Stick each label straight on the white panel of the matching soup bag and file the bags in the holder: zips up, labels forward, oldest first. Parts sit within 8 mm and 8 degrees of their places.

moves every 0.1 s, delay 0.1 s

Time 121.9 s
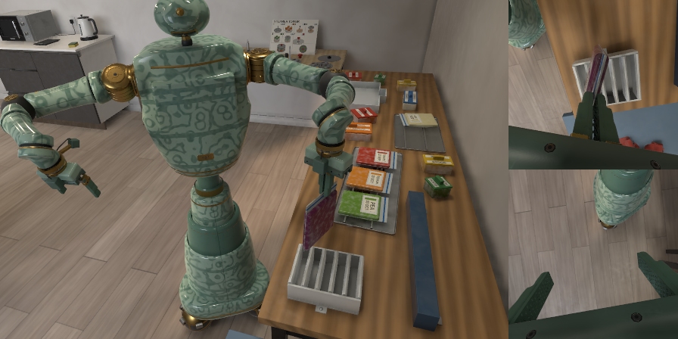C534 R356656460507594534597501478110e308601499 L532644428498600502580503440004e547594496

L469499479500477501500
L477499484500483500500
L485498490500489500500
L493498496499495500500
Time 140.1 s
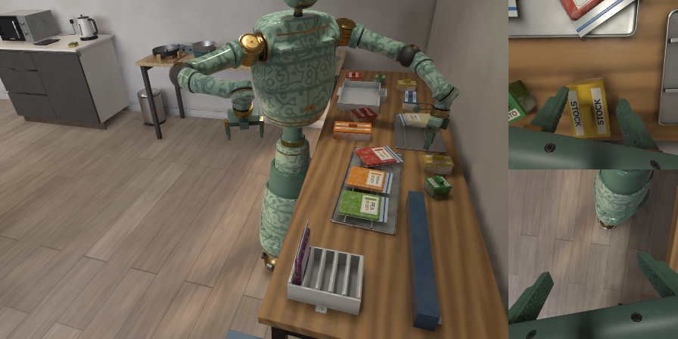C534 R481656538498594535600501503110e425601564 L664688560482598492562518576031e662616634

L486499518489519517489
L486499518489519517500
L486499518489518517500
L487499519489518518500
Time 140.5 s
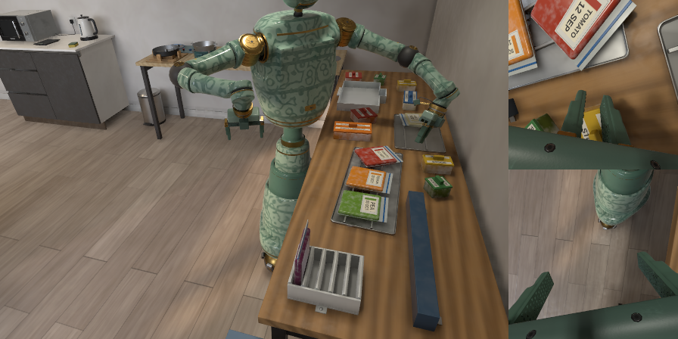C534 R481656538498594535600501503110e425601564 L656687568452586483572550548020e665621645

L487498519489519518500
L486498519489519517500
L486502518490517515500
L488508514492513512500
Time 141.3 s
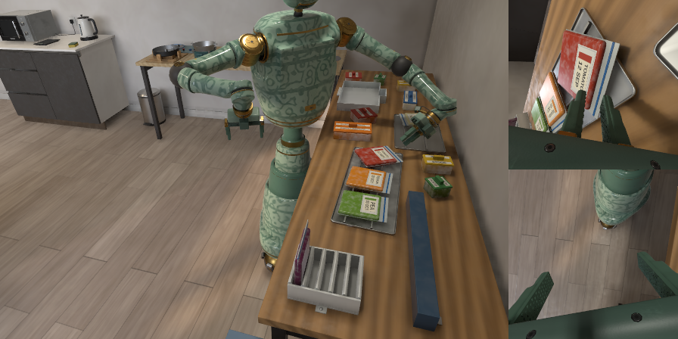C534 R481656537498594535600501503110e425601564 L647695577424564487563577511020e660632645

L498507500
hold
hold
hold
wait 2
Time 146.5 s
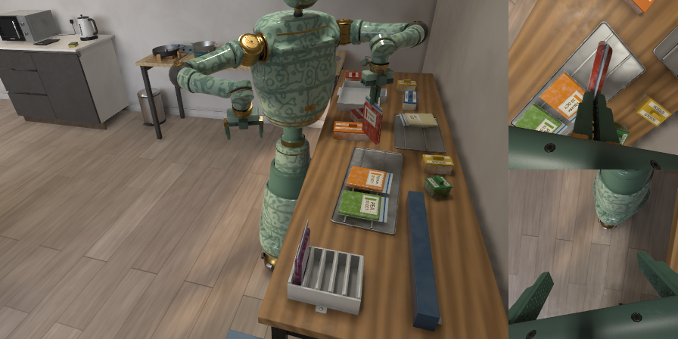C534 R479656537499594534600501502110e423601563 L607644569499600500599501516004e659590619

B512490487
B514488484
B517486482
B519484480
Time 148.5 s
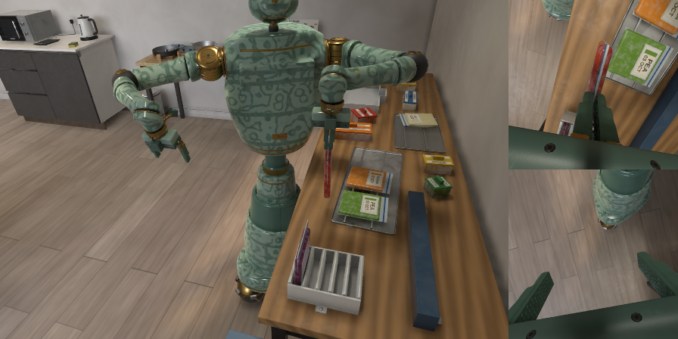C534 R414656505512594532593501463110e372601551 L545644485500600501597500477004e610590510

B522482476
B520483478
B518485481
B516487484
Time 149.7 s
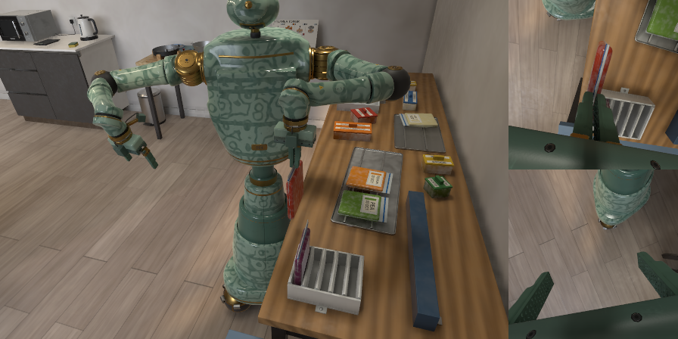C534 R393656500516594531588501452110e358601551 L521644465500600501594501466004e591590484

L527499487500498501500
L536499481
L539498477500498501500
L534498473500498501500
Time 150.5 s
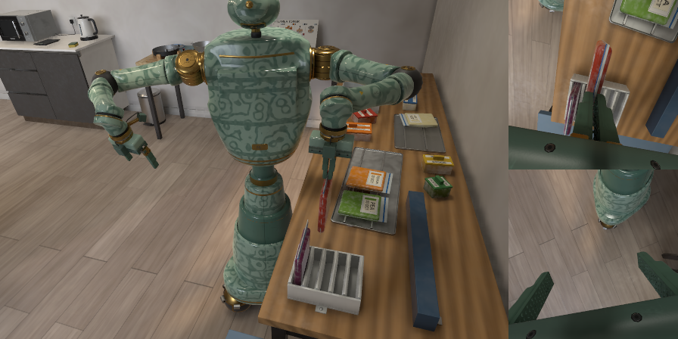C534 R393656500516594531588501452110e358601551 L540644441497600502595503469004e596593487

L480499456
L480499461
L482499466
L484499471
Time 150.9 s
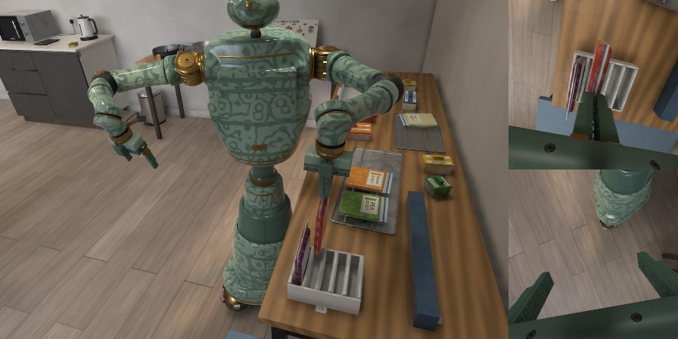C534 R393656500516594531588501452110e358601551 L533644423497600502595503469004e579594479

L488499479
L492499487
hold
L498498500
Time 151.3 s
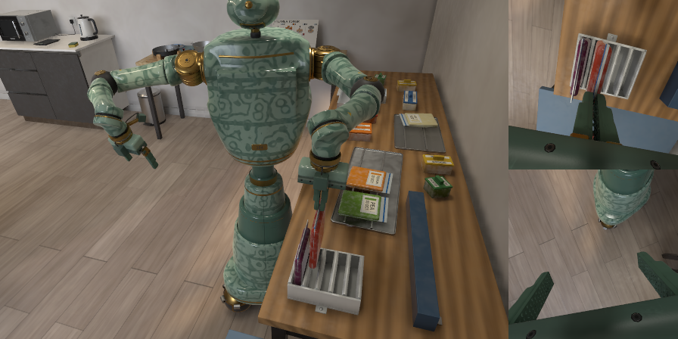C534 R393656500516594531588501452110e358601551 L530645416497600501595503469004e570594477

hold
hold
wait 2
L499498501
L499497501
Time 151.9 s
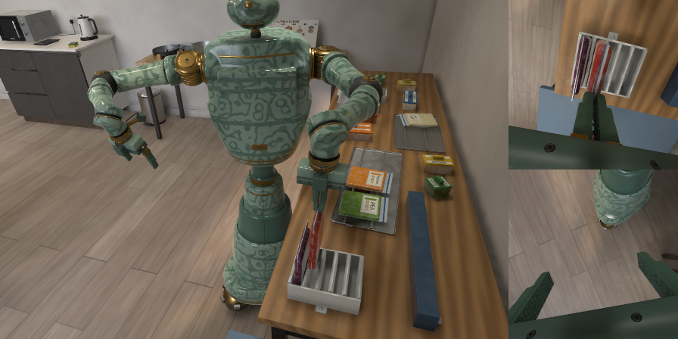C534 R393656500516594531588501452110e358601551 L530645416497600501595503469004e569594477

hold
hold
hold
L500506502496500501500
L500514504493500503500
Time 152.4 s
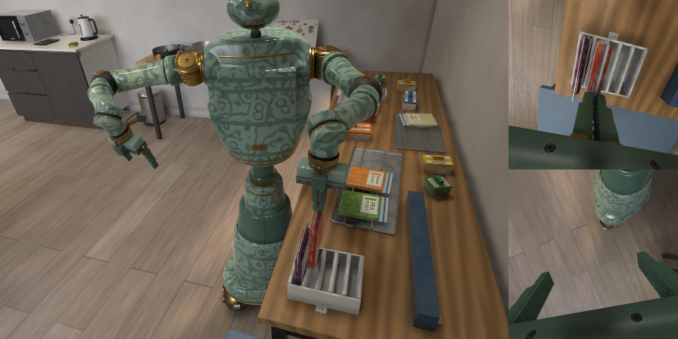C534 R393656500516594531588501452110e358601551 L530646416497600498595502469004e571595477

L501520506494500503500
L501523505496501502500
L500521503498501501500
L500515501
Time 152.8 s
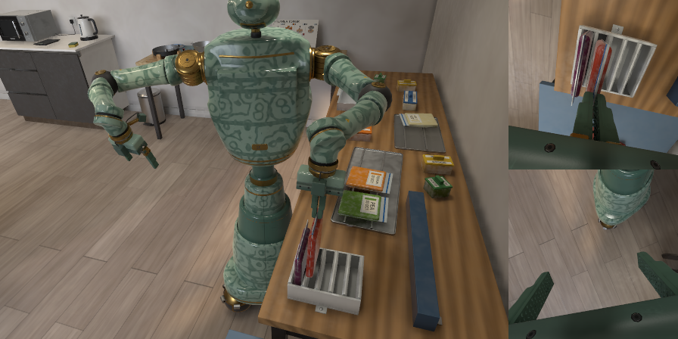C534 R393656500516594531588501452110e358601551 L530655418494599491595503468004e578601479

L500510501
L500506502
L501502501
hold
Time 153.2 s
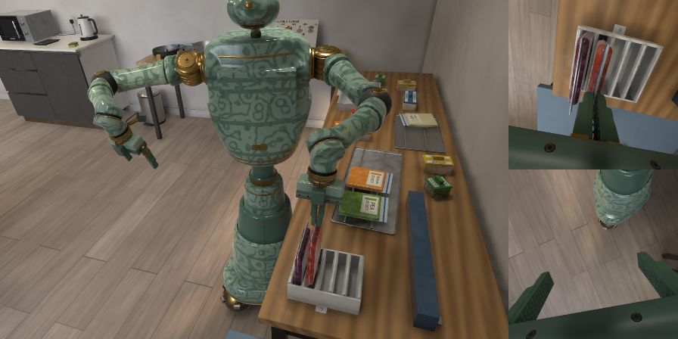C534 R393656500516594531588501452110e358601551 L530659418494599491595503468004e578603480

hold
hold
L501498503
L502499506499499500500
L502501507500499500500
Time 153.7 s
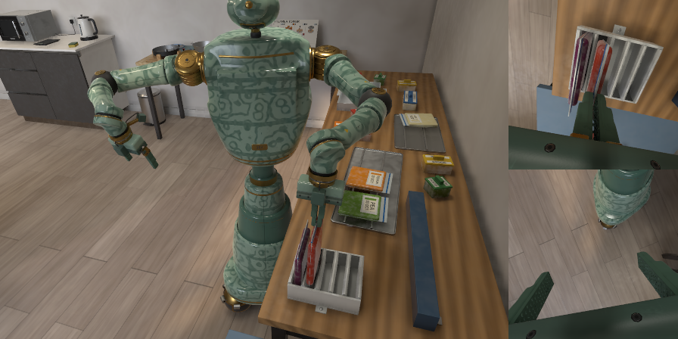C534 R393656500516594531588501452110e358601551 L530659419494599491595503469004e579604480

L502504505502500499500
L500507500504500499500
L498510496505500498500
L497513494505500498500
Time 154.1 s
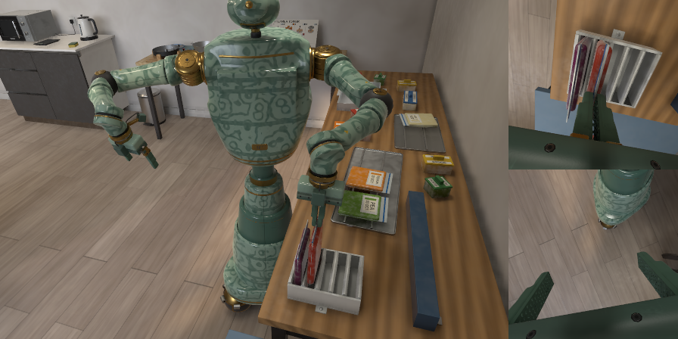C534 R393656500516594531588501452110e358601551 L530663419495600495595503469004e576605479

L497516493504500498500
L498517494503500498500
L498515496
L499510498
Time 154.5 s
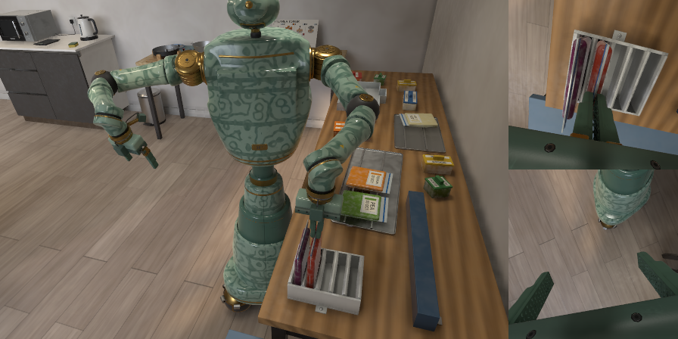C534 R393656500516594531588501452110e358601551 L529670416498600501595502470004e567608478

L500504500
hold
L500499501
hold
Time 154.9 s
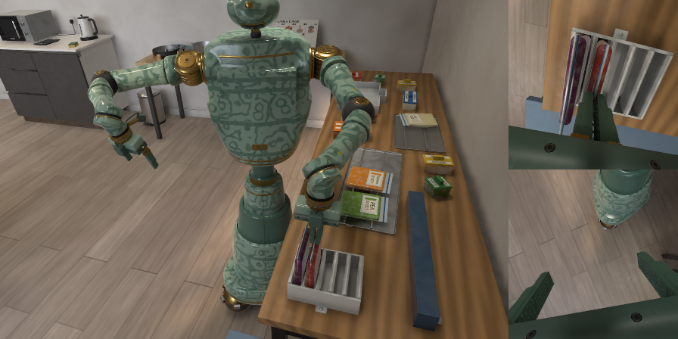C534 R393656500516594531588501452110e358601551 L529673416498600500595502469004e567609478

hold
L500500501
hold
hold
L500498500
hold
hold
hold
L500499501500500500516
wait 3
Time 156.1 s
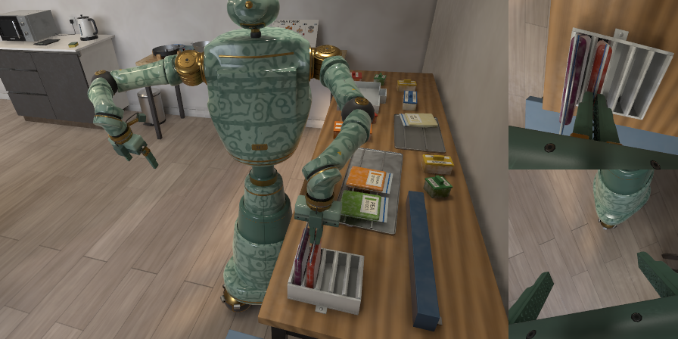C534 R393656500516594531588501452110e358601551 L529673416498600501595502469004e566609478

hold
hold
hold
L500496500
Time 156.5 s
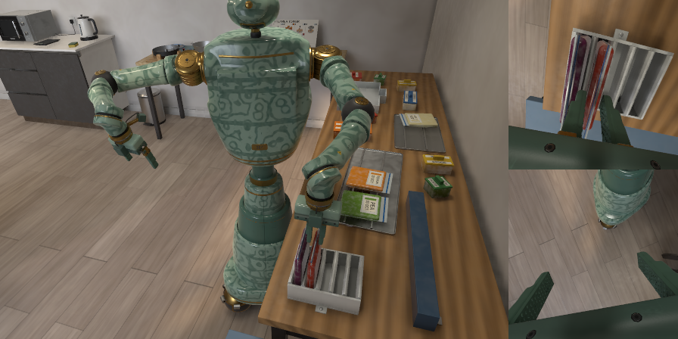C534 R393656500516594531588501452110e358601551 L529672416498600501595502469020e566609478

L500491500
L500482501
L500473501
L500473500
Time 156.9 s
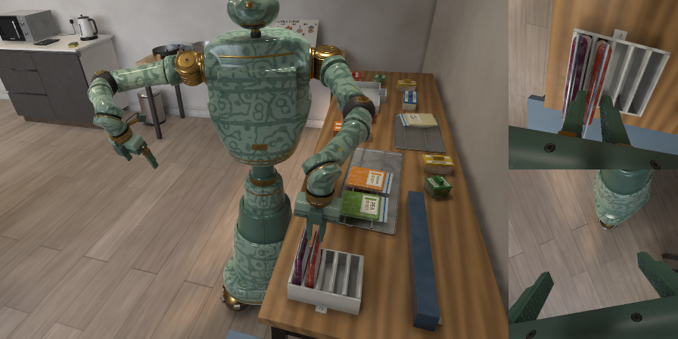C534 R393656500516594531588501452110e358601551 L529667416498600500595502469020e568605478

L500480500
L500489501
L501495501
hold
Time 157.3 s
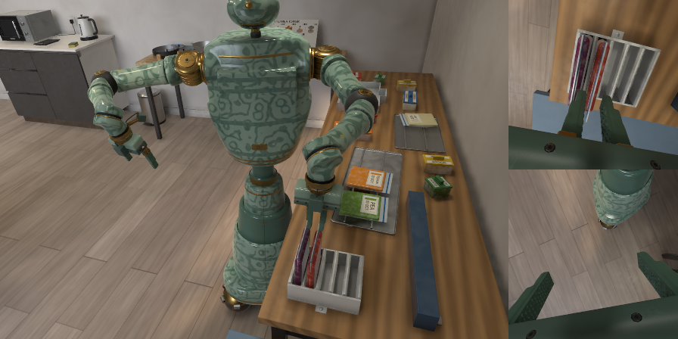C534 R393656500516594531588501452110e358601551 L529659416498600500595502469020e568603477

hold
L500500500
hold
hold
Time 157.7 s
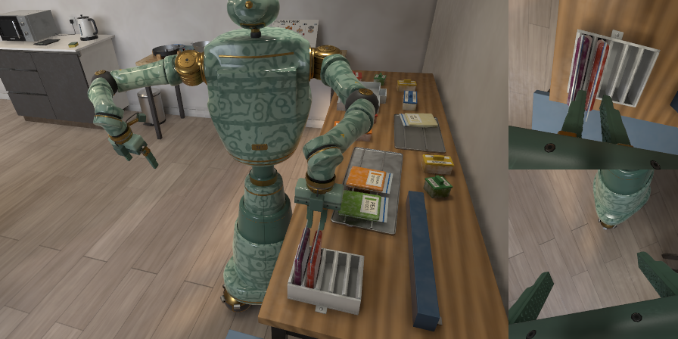C534 R393656500516594531588501452110e358601551 L529659416498600501595502469020e568603477

B496501500
B491502500
B485503500
B479504500
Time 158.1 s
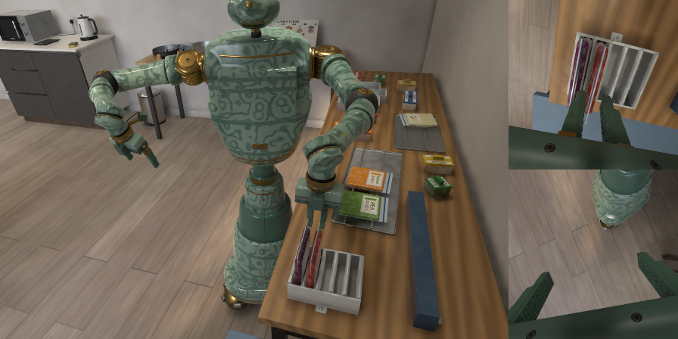C534 R394656503516594531588501452110e359601554 L530660419498600501595502469020e569603481

B473505500
B468506500
B463507500
B459508500
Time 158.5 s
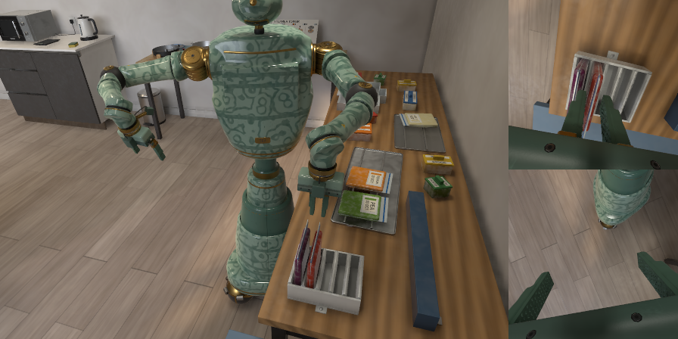C534 R398656519516594531588501452110e362601568 L534660435498600501595502469020e572603494

B454509500
B450510500
B445510500
B441511500
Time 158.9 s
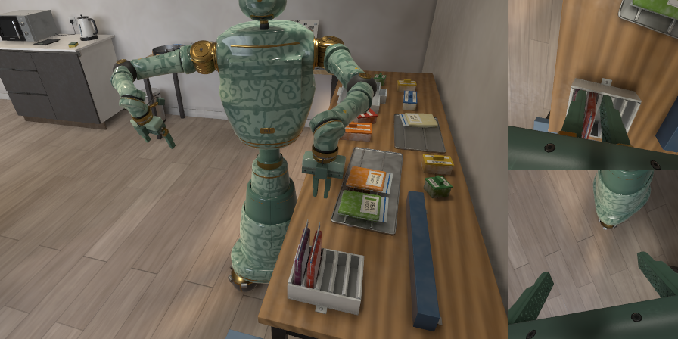C534 R403656539516594531588501452110e367601590 L539660454498600501595502469020e578603516

B439512500
B435513500
B433513500
B432513500
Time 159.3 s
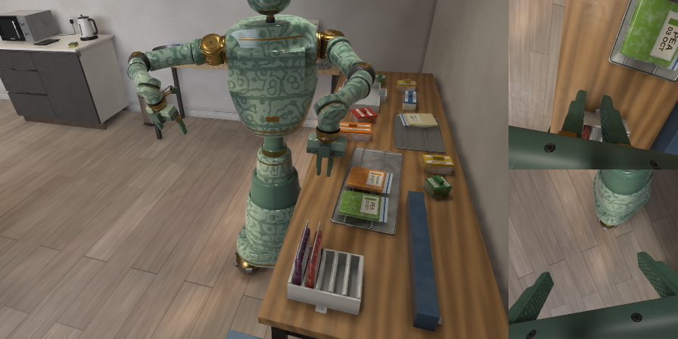C534 R411656571516594531588501452110e375601618 L547659486498600501595502469020e585603544

B431513500
B430513500
B428514500
B428514500
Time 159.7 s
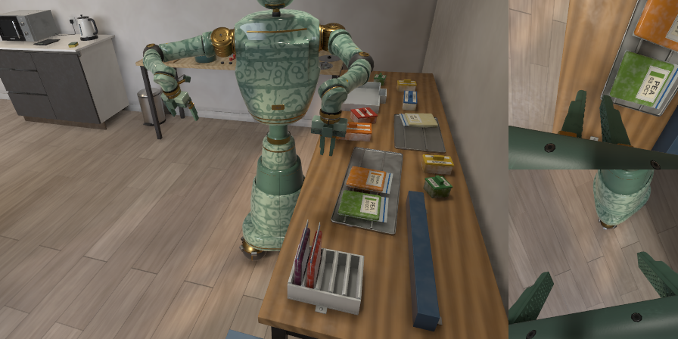C534 R417656597516594531588501452110e382601648 L553660513498600501595502469020e593603575

B429514500
B430514500
B431513499
B433513499
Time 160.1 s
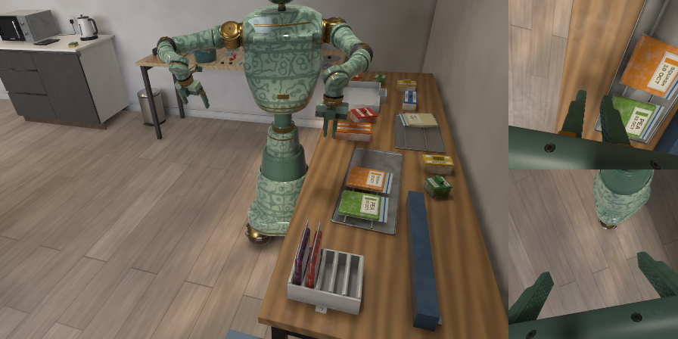C534 R426656632516594531588501452110e390601679 L562659547498600501595502469020e600603605

B435512500
B438512500
B442511500
B445511500
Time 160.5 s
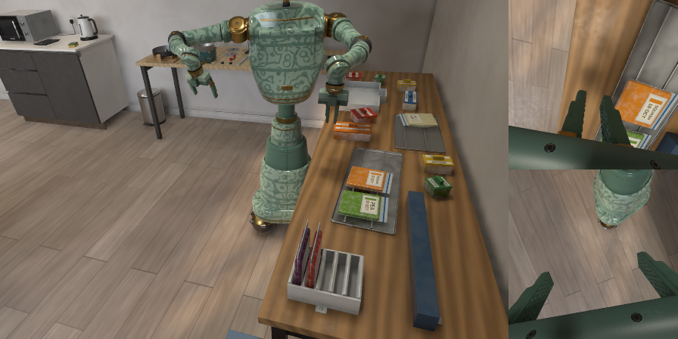C534 R432656656516594531588501452110e397601707 L568659571498600500595502469020e607603633

B449510500
B453509500
B458508500
B462507500
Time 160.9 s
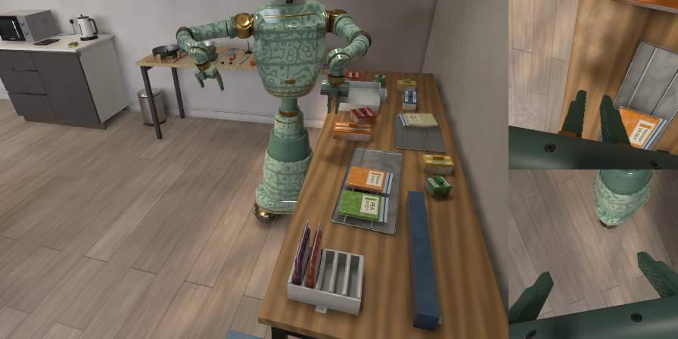C534 R437656677516594531588501452110e402601727 L573659592498600500595502469020e613603653

B468506500
B473505500
B478504500
B484503500
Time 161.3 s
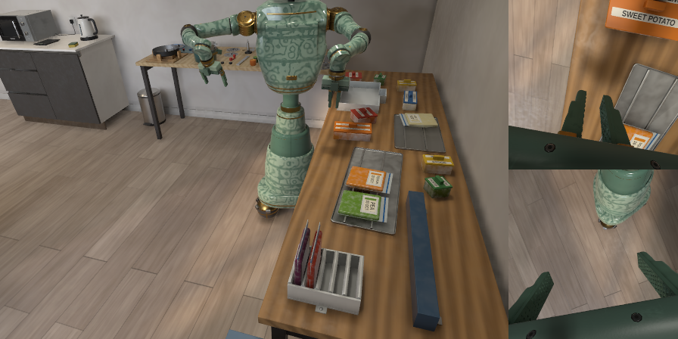C534 R440656689516594531588501452110e405601740 L576659604498600500595502469020e616603666

B490502500
B495501500
hold
hold
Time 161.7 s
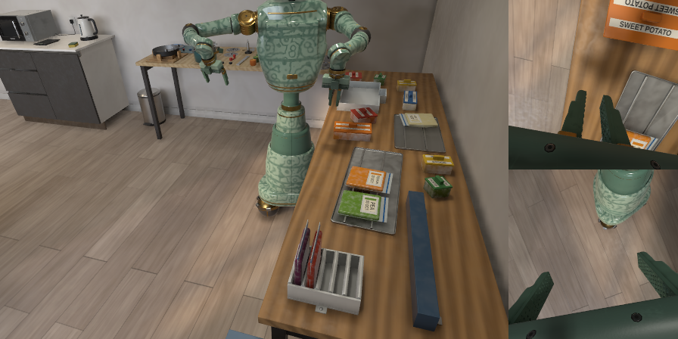C534 R441656692516594531588501452110e406601743 L577659607498600500595502469020e616603669

hold
hold
hold
L504502501500500499500
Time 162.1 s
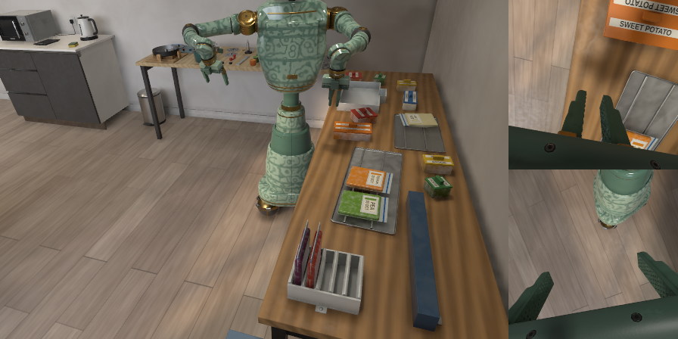C534 R441656692516594531588501452110e406601742 L577659607498600501595502469020e616603668

L513508503500499497500
L528518508501498494500e518513504
L546527513501498491500e530520508
L561533519501497487500e539523513
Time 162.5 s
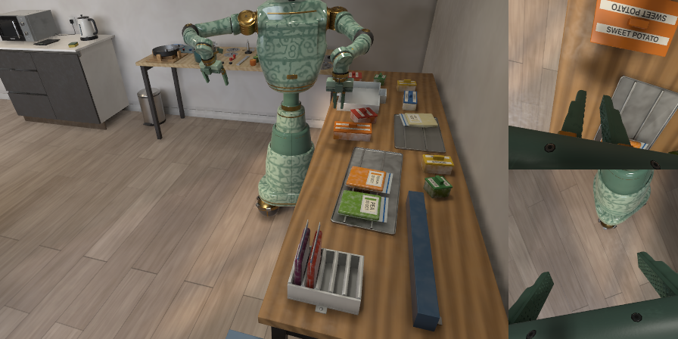C534 R441656692516594531588501452110e406601742 L592669612509600502596492472020e624608671

L573535525500496484500e546525519
L581533532498495481500e552526527
L587528538497496479500e555523534
L588520542495496478500e554517539
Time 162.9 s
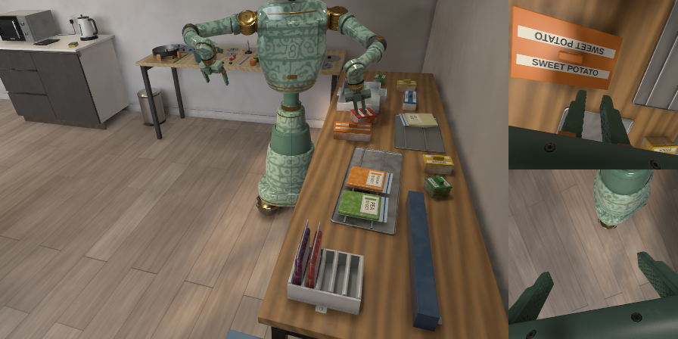C534 R441656692516594531588501452110e406601742 L622681626533594502592468477020e646618684

L584509543493497478500e551510543
L576498543492498478500e546503544
L567490541492499479500e539498543
L555484536492500482500e532493538
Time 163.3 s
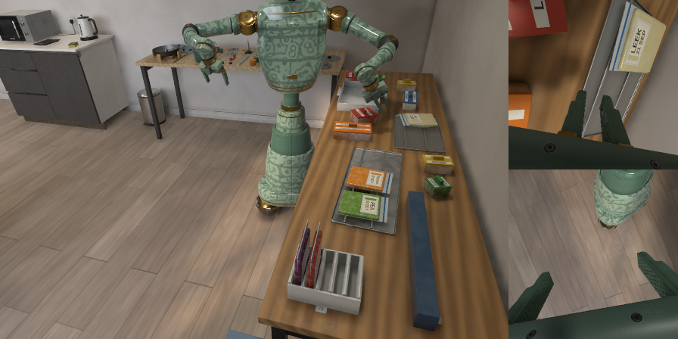C534 R441656692516594531588501452110e406601742 L655681647562579494577438485020e665620704

L542482530493501484500e525490531
L529484522495501488500e517491523
L517488514497501492500e510493515
L508494507e504497507
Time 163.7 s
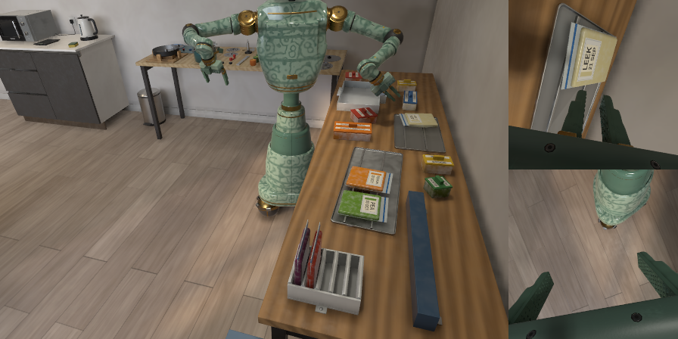C534 R441656692516594531588501452110e406601742 L668674658575565487564424489020e673616716

hold
L500499500500500500500
hold
L500500500
L500503500
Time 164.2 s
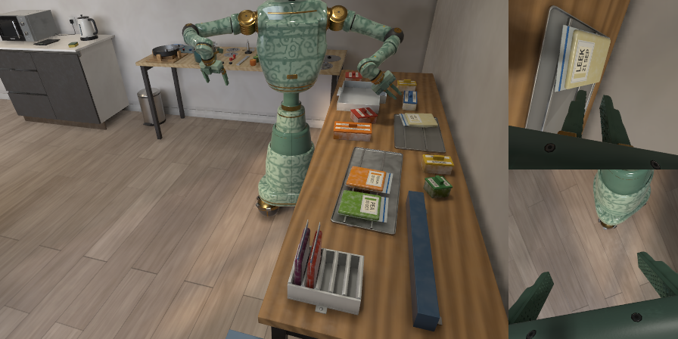C534 R441656692516594531588501452110e406601742 L668674658575565487564424489020e673616716

L501509500
L503518499
L504529499
L504535499
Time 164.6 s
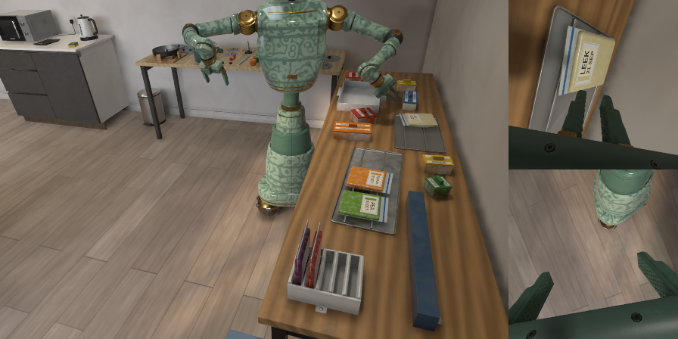C534 R441656692516594531588501452110e406601742 L669682658575564487564424489020e672619716

L504537499
L504531499499500500500
L503522500
L501512501
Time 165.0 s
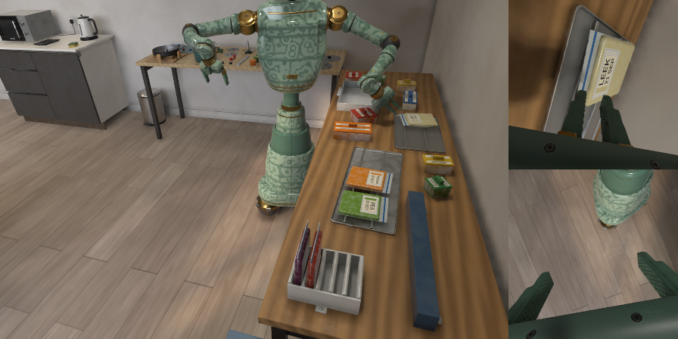C534 R441656692516594531588501452110e406601742 L671696657576564487563423489020e669625714

L500504501
hold
hold
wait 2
L501500499
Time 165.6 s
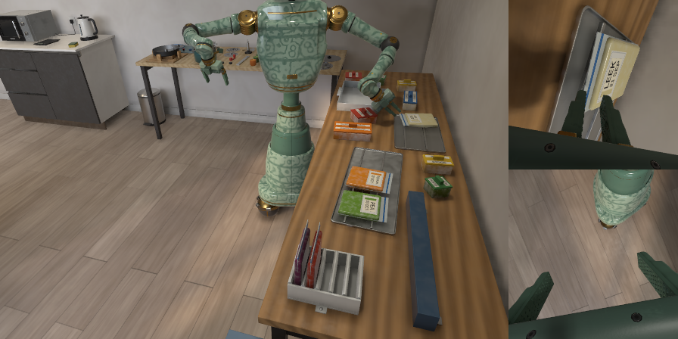C534 R441656692516594531588501452110e406601742 L671696658575564487563423489020e669626714

hold
hold
hold
L503504501
L508509502
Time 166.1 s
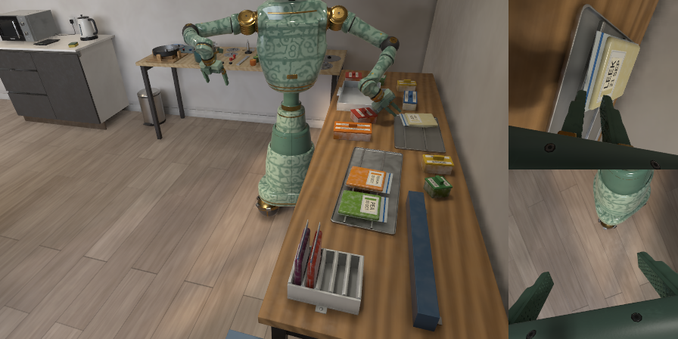C534 R441656692516594531588501452110e406601742 L672697657575564487563423489020e669626714

L512514503501501499500
L515517503
L514515502
L512511500
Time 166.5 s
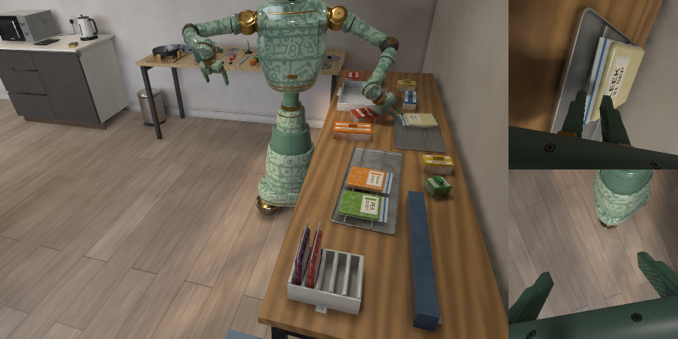C534 R441656692516594531588501452110e406601742 L678704659576564487563423488020e668627715

L508508499
L505505499
L503502499
hold
